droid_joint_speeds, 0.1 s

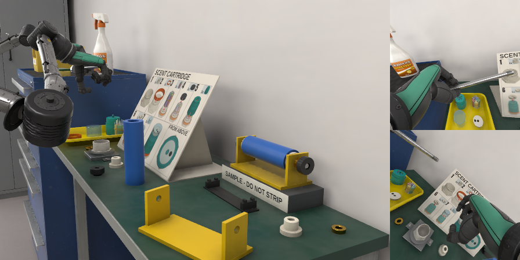R joints 69 44 -41 132 32 -99 56, 530 -137 210, 29 -2 -96, 96 -1 29, 23, tips 16 21 107, 16 73 108, 6 43 74, -10 40 66, -22 39 59. L joints 83 58 -53 115 49 -60 73, 628 149 256, 37 -45 -82, -93 -19 -32, 0, tips 15 -39 124, 21 -53 126, 4 -52 124, -12 -48 121, -28 -59 109. Torso joints 149. Base. Camera -21 -1241 342, 63 75 -20, 77 -64 0

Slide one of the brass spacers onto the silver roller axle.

[0.10, -0.47, -0.46, -0.41, -0.27, -0.34, 0.08, 0.76, 0.000, 0.000, 0.000, 0.000, 0.000, 0.000, 0.000, 0.000, 0.000, 0.000, 0.000, 0.000, 0.000, 0.000, 0.000, 0.00, -0.01, 0.00, 0.00, -0.01, -0.01, 0.00, 1.00, 0.000, 0.000, 0.000, 0.000, 0.000, 0.000, 0.000, 0.000, 0.000, 0.000, 0.000, 0.000, 0.000, 0.000, 0.000, 0.000, 0.000, 0.000, 0.00]
